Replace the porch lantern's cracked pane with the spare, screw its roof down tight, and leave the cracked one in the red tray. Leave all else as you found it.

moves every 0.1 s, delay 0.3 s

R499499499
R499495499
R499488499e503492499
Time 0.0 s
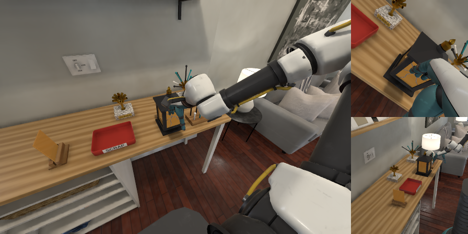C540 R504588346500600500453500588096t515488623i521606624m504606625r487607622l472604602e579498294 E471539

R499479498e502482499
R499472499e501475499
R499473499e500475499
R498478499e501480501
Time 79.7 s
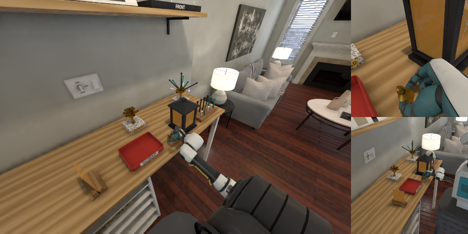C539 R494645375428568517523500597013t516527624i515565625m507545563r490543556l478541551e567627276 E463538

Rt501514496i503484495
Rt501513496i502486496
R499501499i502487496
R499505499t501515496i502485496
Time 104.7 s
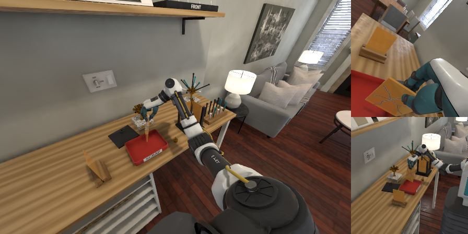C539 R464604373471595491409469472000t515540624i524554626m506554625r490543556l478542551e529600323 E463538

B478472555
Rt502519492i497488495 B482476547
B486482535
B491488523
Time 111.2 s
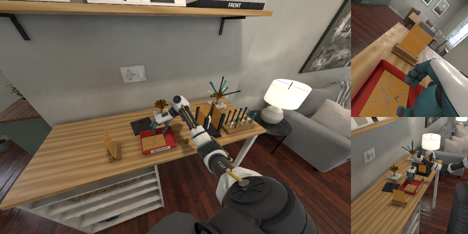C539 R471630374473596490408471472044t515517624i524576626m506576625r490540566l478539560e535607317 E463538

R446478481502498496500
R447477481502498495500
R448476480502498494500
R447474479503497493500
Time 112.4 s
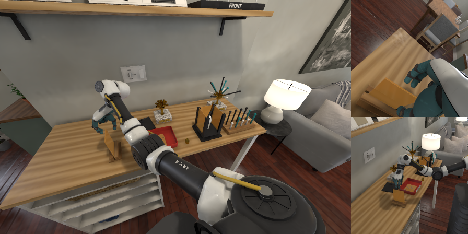C539 R413606355499600499407498462044t515517624i524576626m506576625r490540566l478539560e479585307 E463538

hold
hold
hold
R500509499t500505500i500494500m500495500
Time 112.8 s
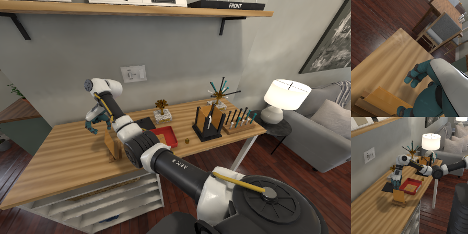C539 R409604353500600500408500461044t515517624i524576626m506576625r490540566l478539560e475580305 E463538

R501520500
R501525501500501500500i500494500m500495500
R500522500t500504500i500496500m500495500
R500520499
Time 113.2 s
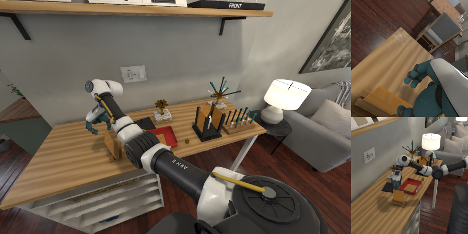C539 R409609353500600500408500461037t515520624i524572626m506573625r490540566l478539560e476582305 E463538

R500517498t500504500
R500510498t500502500i500498500
R500503498t501508499i499495499m500496499r500500498l501500499
Rt500503499i499498499m500498499r500501500l501500500
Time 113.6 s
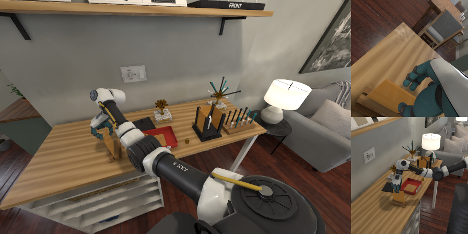C539 R409617354500600500407500462029t515524624i524568626m506568625r490540566l478539560e477585304 E463538

Rt500500501i500501500m500501500r500500501
Rt499497501m500502501r500500501
Rt500503501i500496501m500497501
Rt500506500i500495500
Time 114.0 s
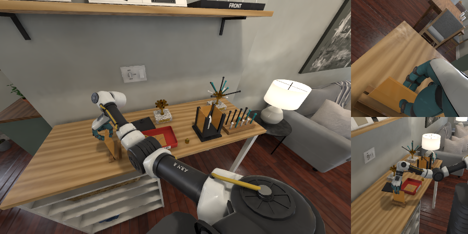C539 R410619354500600500407500462024t515527624i523566625m506567625r490540566l479539559e477586304 E463538

Rt500506500i500494500m500495500
Rt500506500i500493500m500495500
Rt500505500i500494500m500495500
Rt500505500i500493500m500495500
Rt500505500i500493500m500494500
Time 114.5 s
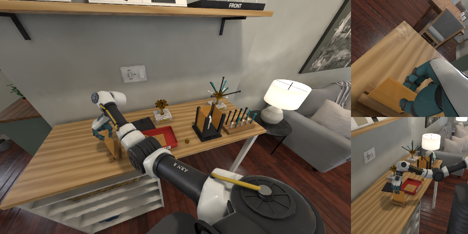C539 R410619354500600500407500462014t515532625i524561626m506562625r490540566l479539559e477586304 E463538

Rt500505500m500494500
R500494498t500501500i500497499m500494500
R500487498t501512495i498492497m500496497
R500479499t504532484i495483492m499488491r500500497l500500498
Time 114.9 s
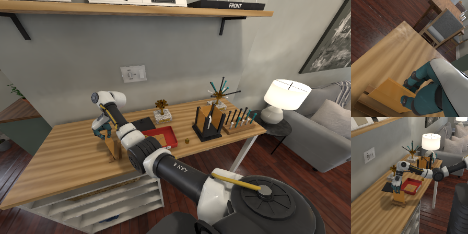C539 R409619354500600500407500462003t515537625i524554626m506556626r490540566l479539559e477586304 E463538

R500475499t507547470i493475487m498480486
R507475501500502500500t508549466i491473485m498478485r500500497l501500497
R518475507501505500500r500500497
R532475515501510501500r500500497l501500497
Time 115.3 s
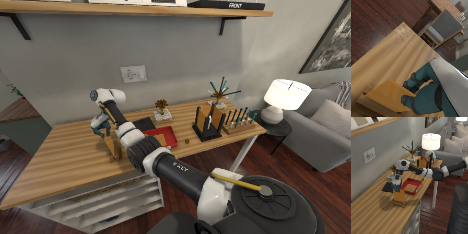C539 R409615354500600500407500462000t515539624i525552626m506553625r490540565l479539559e476585304 E463538

R543475520501513501500t509547467r500500497
R551476523501516501500r500500497l500500498
R552476523502517500500l500500498
R551476522502518500500i491473484r500501497l500501498
